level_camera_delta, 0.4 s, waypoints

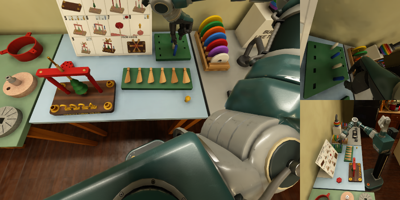R 131 388 491, 16 98 -15, 67 0 74, 12, tips 15 28 125, 15 65 125, 6 44 75, -10 40 66, -21 39 59. Base. Camera 1321, 0 91 41, 100 0 0

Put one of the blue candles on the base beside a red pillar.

R498516500499501500501t500500500i500500500m500500500r500500500l500500500 B500500500
